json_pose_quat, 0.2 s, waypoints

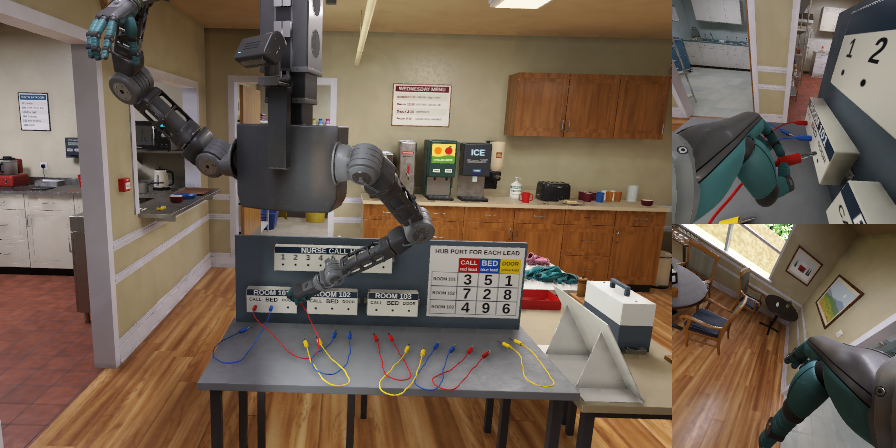R 470 -252 955, 0 0 -100, 100 0 0, 96, tips 15 -12 123, 21 106 124, 4 106 125, -13 107 122. L -233 -48 143, -52 -31 -80, -51 86 0, 2, tips 17 -35 106, 19 -60 108, 6 -45 63, -10 -43 56. Base. Camera 1507 545 812, -95 -25 -19, -26 97 3
{"right": {"position": [0.470, -0.252, 0.955], "rotation": [0.000, 0.707, 0.707, 0.000], "gripper": 0.096, "thumb": [0.015, -0.012, 0.123], "index": [0.021, 0.106, 0.124], "middle": [0.004, 0.106, 0.125], "ring": [-0.013, 0.107, 0.122]}, "left": {"position": [-0.233, -0.048, 0.143], "rotation": [0.308, 0.249, -0.914, 0.086], "gripper": 0.002, "thumb": [0.017, -0.035, 0.106], "index": [0.019, -0.060, 0.108], "middle": [0.006, -0.045, 0.063], "ring": [-0.010, -0.043, 0.056]}, "base": [0.000, 0.000, 0.000]}

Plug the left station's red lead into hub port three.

{"right": {"position": [0.470, -0.252, 0.954]}, "left": {"position": [-0.234, -0.035, 0.201], "rotation": [0.315, 0.193, -0.927, 0.069], "gripper": 0.000, "thumb": [0.021, -0.057, 0.092], "index": [0.023, -0.039, 0.094]}}
